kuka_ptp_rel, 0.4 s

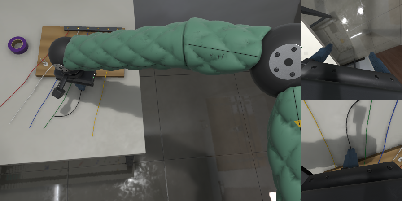R joints -56 137 28 85 122 -59 85, 864 -488 841, 0 0 -100, 91 40 0, 0. L joints 101 28 -85 105 102 -98 78, 706 -15 1052, 0 0 -100, 0 100 0, 110. Torso joints 546. Camera 541 -307 1619, 13 -33 -94, -83 -55 8

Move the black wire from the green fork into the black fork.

R: PTP_REL {A1 0.00, A2 -0.03, A3 0.02, A4 0.06, A5 0.06, A6 0.00, A7 -0.01}
R: GRIP(14.0)
